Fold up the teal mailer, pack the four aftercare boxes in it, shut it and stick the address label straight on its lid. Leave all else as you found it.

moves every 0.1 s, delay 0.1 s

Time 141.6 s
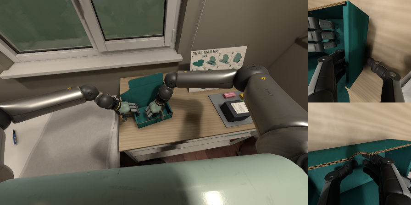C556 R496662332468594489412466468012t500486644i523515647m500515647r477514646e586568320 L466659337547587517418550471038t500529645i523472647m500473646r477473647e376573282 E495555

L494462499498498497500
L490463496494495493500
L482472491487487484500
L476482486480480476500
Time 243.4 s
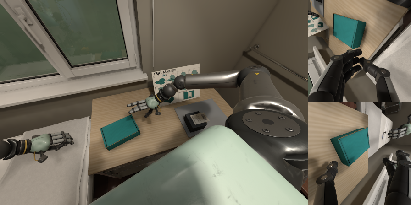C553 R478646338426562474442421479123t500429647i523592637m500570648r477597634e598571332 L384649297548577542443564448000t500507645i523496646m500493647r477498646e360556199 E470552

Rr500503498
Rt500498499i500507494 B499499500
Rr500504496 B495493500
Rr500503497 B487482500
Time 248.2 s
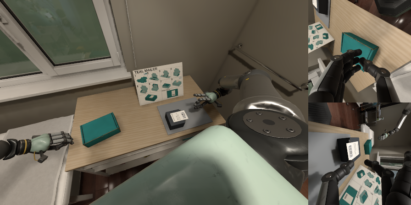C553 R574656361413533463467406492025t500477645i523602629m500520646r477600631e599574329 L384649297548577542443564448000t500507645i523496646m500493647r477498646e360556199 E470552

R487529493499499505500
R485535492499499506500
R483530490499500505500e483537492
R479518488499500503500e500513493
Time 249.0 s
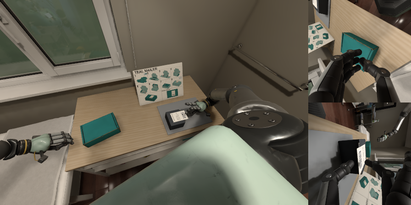C553 R561673354411524461476403494026t500477645i523602629m500521647r477600631e594590326 L384649297548577542443564448000t500507645i523496646m500493647r477498646e360556199 E470552

hold
hold
Rt500501500m500499500r500502498
Rt500505500m500496500
Rt500506500m500495500
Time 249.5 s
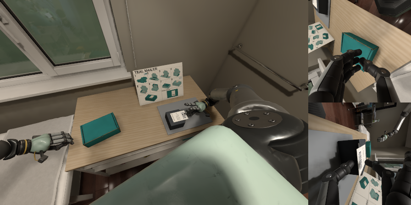C553 R560673354411524461476403493025t500477645i523602629m500520647r477600632e594590326 L384649297548577542443564448000t500507645i523496646m500493647r477498646e360556199 E470552

Rt500506500m500495500r500503497
Rt500506500m500495500
Rt500506500m500495500
Rt500506500m500495500
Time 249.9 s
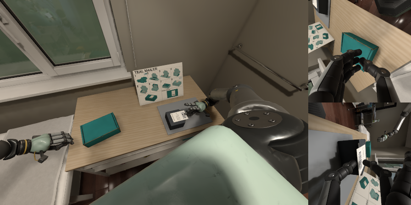C553 R560673354411524461476403494013t500484645i523602629m500514647r477599632e594590326 L384649297548577542443564448000t500507645i523496646m500493647r477498646e360556199 E470552

Rt500506500m500495500
Rt500506500m500495500
Rt500506500m500495500
Rt500503500
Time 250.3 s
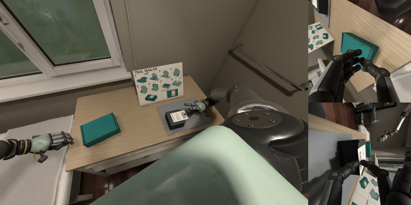C553 R560673354411524461476403493001t500490645i523602629m500509647r477599632e594590326 L384649297548577542443564448000t500507645i523496646m500493647r477498646e360556199 E470552

Rt500505498i500499501m500492497r500503498
Rt500510495i500496504m500484492r500499500
Rt500515492i500494505m500477487r500496503
Ri500494505m500478488r500494505
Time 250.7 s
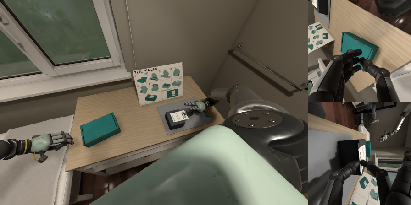C553 R560673354411524461476403494000t500492645i523601631m500507647r477599632e594590326 L384649297548577542443564448000t500507645i523496646m500493647r477498646e360556199 E470552

Rt500515492i500494505m500478488r500494505
Rt500514493i500494505r500493505
Ri500493505r500494504
Rr500494504
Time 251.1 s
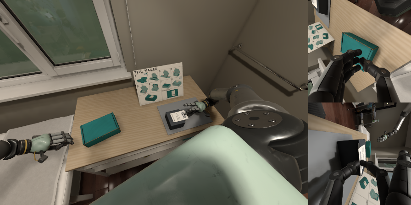C553 R560673354411524461476403494000t500494644i523594637m500507646r477591638e594590326 L384649297548577542443564448000t500507645i523496646m500493647r477498646e360556199 E470552

R499493499501500498500m500478488r500494504
R495484498502501494500i500496503r500495503
R492476497502501492500i500495503
R490474496502500492500i500496502
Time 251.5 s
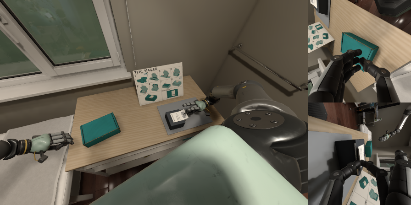C553 R559669354412530462471405492000t500494644i523588640m500506646r477585642e599584326 L384649297548577542443564448000t500507645i523496646m500493647r477498646e360556199 E470552

R488475496502499493500i500500499r500498501
R488476496502499494500i500499500
R490476496501500496500i500496502r500498501
R492475496i500494503
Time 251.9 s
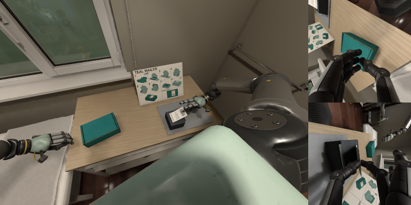C553 R554659353416540462462408489000t500494644i523585642m500506646r477583643e610572322 L384649297548577542443564448000t500507645i523496646m500493647r477498646e360556199 E470552

R495475497499500504500
R497476498498500509500
R499482499498500509500i500497501r500499500
R500492499
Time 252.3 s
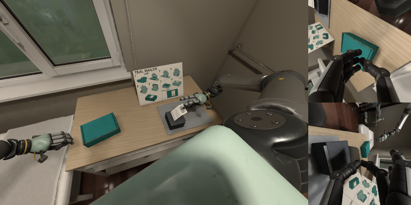C553 R552649352414533462468406491000t500494644i523580644m500506646r477582644e614567318 L384649297548577542443564448000t500507645i523496646m500493647r477498646e360556199 E470552

Rr500498501
Rr500497501
hold
hold
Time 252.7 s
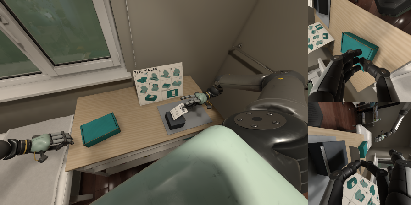C553 R552648352413531462470405492000t500494644i523577645m500506646r477579645e614567318 L384649297548577542443564448000t500507645i523496646m500493647r477498646e360556199 E470552

hold
R499499498
hold
hold
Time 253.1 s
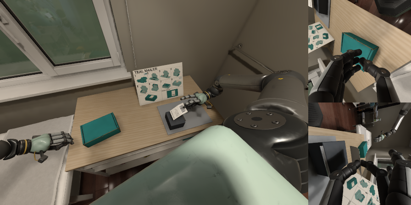C553 R552648352413531462470405492000t500494644i523577645m500506646r477578645e614567318 L384649297548577542443564448000t500507645i523496646m500493647r477498646e360556199 E470552

R499500498
R492500496500502500500
R485499495500504500500
R483497494500505500500
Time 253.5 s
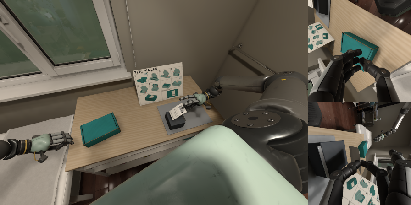C553 R549648351412531463470405492000t500494644i523577645m500506646r477578645e615567317 L384649297548577542443564448000t500507645i523496646m500493647r477498646e360556199 E470552

R483496495500505500500
R476497494500507500500
R464496491501510500500
R454495488501513501500
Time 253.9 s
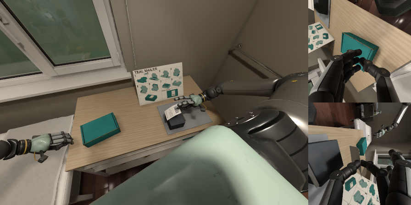C553 R540647349410531471469405495000t500494644i523577645m500506646r477578645e619564312 L384649297548577542443564448000t500507645i523496646m500493647r477498646e360556199 E470552

R450493487500515501500
R449494487500515501500
R450495487500514500500
R449495487500514500500
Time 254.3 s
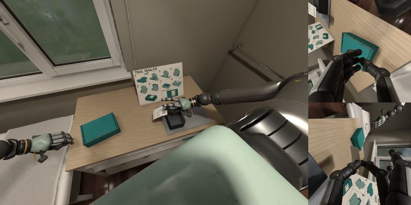C553 R518645345405530490469405501000t500494644i523577645m500506646r477578645e621562310 L384649298548577542443564448000t500507645i523496646m500493647r477498646e360556199 E470552

R448495486501515500500
R449496486501514500500
R449497486500514500500e489532504
R448497486500514500500e485540503
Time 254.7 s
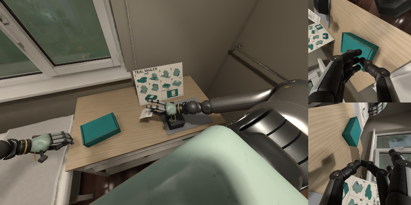C553 R496643340405530510470405508000t500494644i523577645m500506646r477578645e620570310 L384649298548577542443564448000t500507645i523496646m500493647r477498646e360556199 E470552

R448497486501514500500
R449499486500514499500
R449500487500514499500
R448501487500514500500
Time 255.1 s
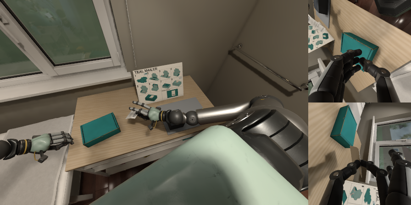C553 R473642335410531530472405514000t500494644i523577645m500506646r477578645e611589310 L384649298548577542443564448000t500507645i523496646m500493647r477498646e360556199 E470552

R448502486501514500500
R448503486501514500500e441562479 L498501504500501500500
R449503486500514500500 L493508516500505501500
R449502487500514500500 L488514529500508501500
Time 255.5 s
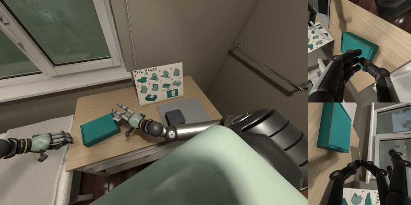C553 R451643330418530548476405519000t500494644i523577645m500506646r477578645e590617303 L383649299548577542442564449000t500507645i523496646m500493647r477498646e360556201 E470552

R448503488500514500500 L484519538499510501500
R448503487500514500500 L483519540499511502500
R448502487500514500500e416519462 L486517535500510502500
R451502487501514500500e419507466 L490511525500507501500
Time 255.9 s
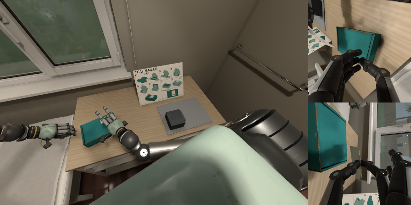C553 R429645325429531564481405524000t500494644i523577645m500506646r477578645e559635287 L377658315553578533434562458000t500507645i523496646m500493647r477498646e364560224 E470552

R456504487501513500500e428499469 L495504512500503501500
R467509490501509501500
R483514495502505501500
R497514500502502501500
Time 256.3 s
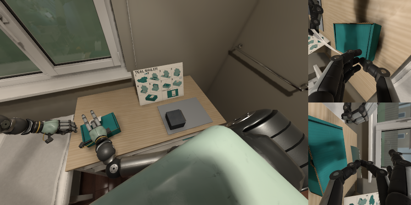C553 R412648321440529575485404526000t500494644i523577645m500506646r477578645e530636274 L375660320554578531432562461000t500507645i523496646m500493647r477498646e368562236 E470552

R502508501501500501500
Rt500512494m500477487r500499500
hold
hold
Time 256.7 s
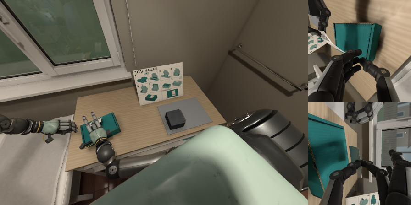C553 R411652321441528576486404524000t500494644i523577645m500506646r477577645e528635272 L375660320554579531432562461000t500507645i523496646m500493647r477498646e368562235 E470552

R501499499
hold
R503499501 L503498500
hold
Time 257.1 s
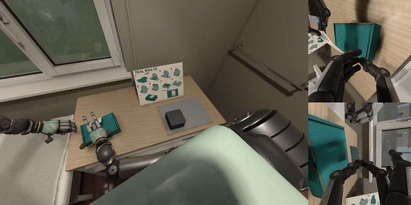C553 R411652322441528576486404524000t500494644i523577645m500506646r477577645e528636273 L375660320554579531432562461000t500507645i523496646m500493647r477498646e368562236 E470552

hold
hold
R501506501
R501513502
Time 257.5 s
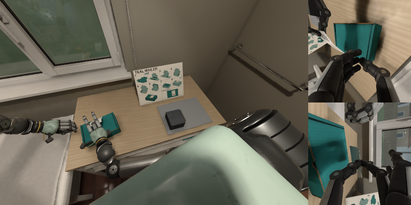C553 R411652322441528576486404524000t500494644i523577645m500506646r477577645e528636273 L375660320554579531432562461000t500507645i523496646m500493647r477498646e368562235 E470552

R501515501
R502514499
R503513497
R503513496499500499500
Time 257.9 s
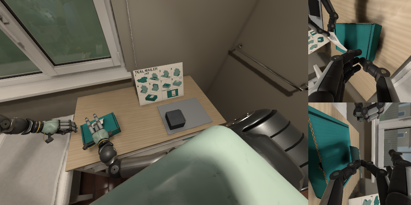C553 R412659322441528576486404524000t500494644i523577645m500506646r477577645e529636272 L375660320554579531432562461000t500507645i523496646m500493647r477498646e368562235 E470552

R504513495497500498500
R504513494496500498500 L504500500
R505514494496500498500 L515505506499500501500
R505513494496500498500e501500500 L528510513499500502500
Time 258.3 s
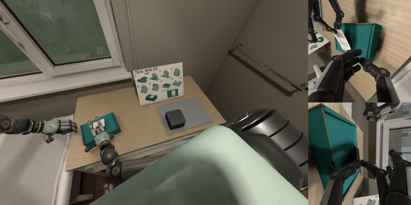C553 R413665320442532574484405528000t500494644i523577645m500506646r477577645e529636270 L376660320553579531432562461000t500507645i523496646m500493647r477498646e368562236 E470552

R505511495497500498500 L535512517499500502500
R504509497498500499500 L536512517499500502500
R502505497 L535511517499500502500
R501501498499500500500 L533510516499500502500e511506518
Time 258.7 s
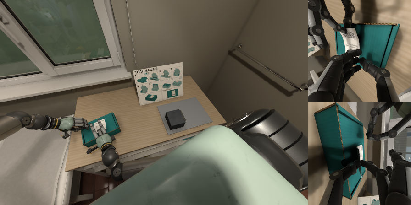C553 R414670318442537573481407532000t500494644i523577645m500506646r477577645e530636269 L390666327551581529430559460000t500507645i523496646m500493647r477498646e370565240 E470552

L529511514e511508519
L523513512500500501500e511510517
L513515506
L505514501
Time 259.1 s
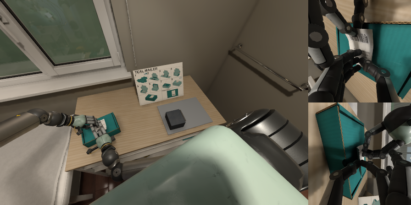C553 R414670318442537573481407533000t500494644i523577645m500506646r477577645e530636269 L401671333550582528429558460000t500507645i523496646m500493647r477498646e375568247 E470552

L501508499m500504498
Lt500498500i500502500m500506498r500503500
Lt500499500
hold
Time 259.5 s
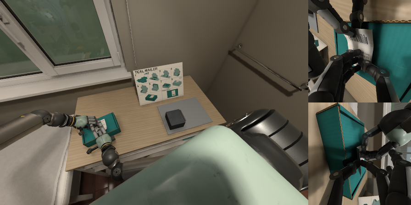C553 R414670318443537573481407533000t500494644i523577645m500506646r477577645e529636270 L401673334550582529429558460000t500503643i523495646m500491648r477499646e376570249 E470552

Rt500509496m500482491 Lr500502499
Rt500503499m500494498
Rt500499500m500501500
hold
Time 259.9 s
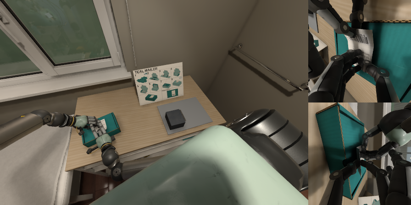C553 R413670318442537573481407533000t500493645i523577645m500507647r477577645e529636270 L401673334550581529429558460000t500503643i523496646m500491648r477499646e376570249 E470552

Rt500499499m500501499
hold
Rt500497499i500503499m500503500r500503499
Rt500493499i500510495m500507500r500510495
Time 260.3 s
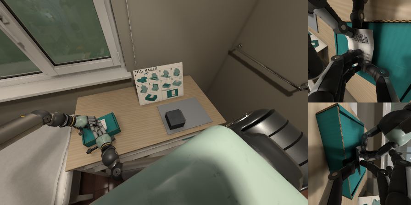C553 R413670318442537573481407533000t500491645i523577645m500508646r477577645e529636270 L401673334550582529429558460000t500503643i523496646m500491648r477499646e376570249 E470552

Rt500488500i500514492m500510501r500514492
Rt500484500i500514492m500512501r500514492
Rt500481499i500513491m500512500r500512493
Rt500482499i500511492m500509500r500509494
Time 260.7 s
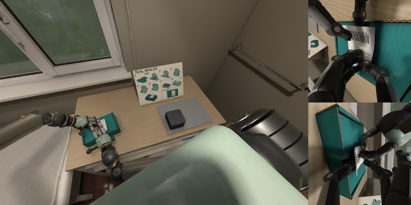C553 R413669318442537573482407532021t500480644i523592637m500519647r477592637e529636270 L401673334550582529429558460000t500503643i523497646m500491648r477499646e376571249 E470552

Rt500483500i500508493r500508494
Rt500484500i500505496r500506495
Rt500486501
Rt500487502
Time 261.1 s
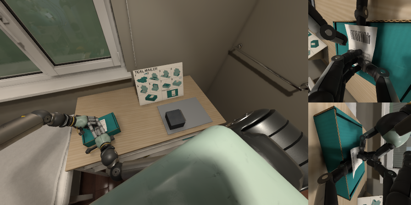C553 R413668319442537573482407532036t500472643i523602629m500526647r477602630e529636270 L401673334550581529429558460000t500503643i523498646m500490648r477499646e376571249 E470552

hold
hold
Rt500488503
R507506496
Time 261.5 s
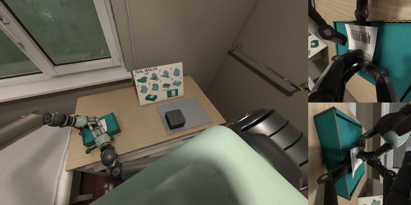C553 R413668318442536573482407532037t500471643i523602629m500526647r477603629e529636270 L401673334550581529429558460000t500503643i523498646m500490648r477499646e376571249 E470552

R509507493
R510507490
R512507487t500488502
R513507483
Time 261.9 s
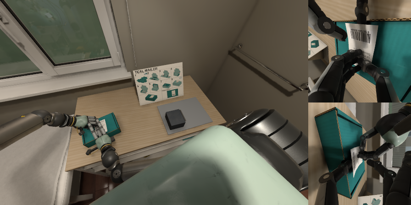C553 R414668316442536573483407532035t500473645i523602629m500526647r477603629e530636269 L401673334551581529429558460000t500503643i523497646m500490648r477499646e376571249 E470552

R514506481
R513505479
R513502484499498498500
R516494499500487498500t500502500e537502526
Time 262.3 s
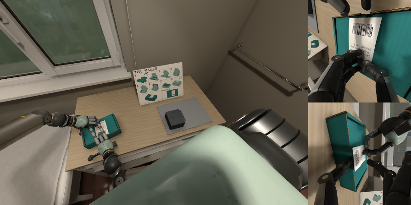C553 R418670309442537572481407532044t500464646i523602630m500526647r477603629e533637265 L401673334550581529429558460000t500503642i523497646m500490648r477499646e375571249 E470552

R523490511500476497500t500508499e563497555
R526488517500470497500t500509499e572487568
R526487517500469496500t500506499e567476570
R525487517501469496500t500504499e558465570
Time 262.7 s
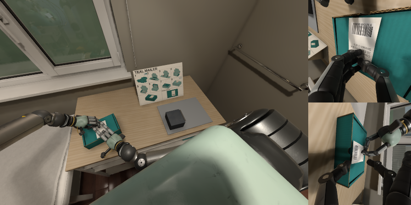C553 R427666312422540549467408523039t500469646i523602630m500526647r477603629e555636283 L401674334550582529429558460000t500503642i523497646m500490648r477499646e375571249 E470552

R523490518501469496500e544458565
R519499524500468495500
R513508529499468495500
R510513535499468495500
